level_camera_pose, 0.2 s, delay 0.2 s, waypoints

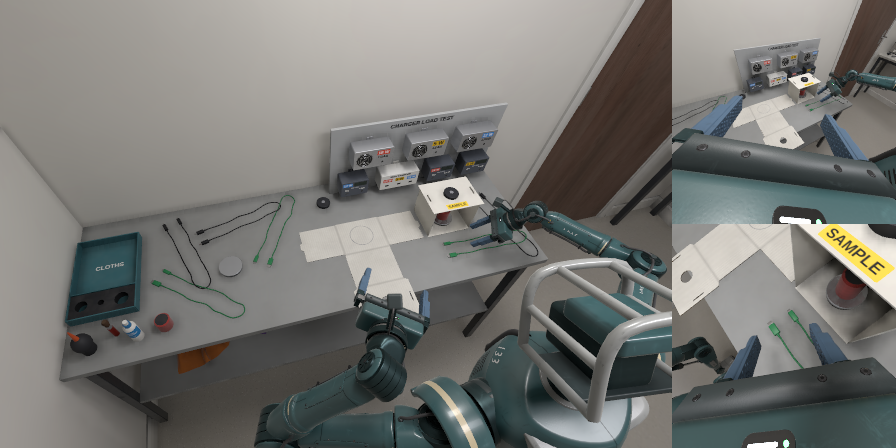R 515 1035 774, -64 76 12, 19 0 98, 69. L 141 665 365, 24 32 91, 94 17 -31, 110. Base. Camera 1139, 3 79 62, 100 -3 0
R629759444436576512519500598069 L535666341524532591594517469110 B500500500

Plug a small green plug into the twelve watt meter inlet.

R623769449437577512520501598032
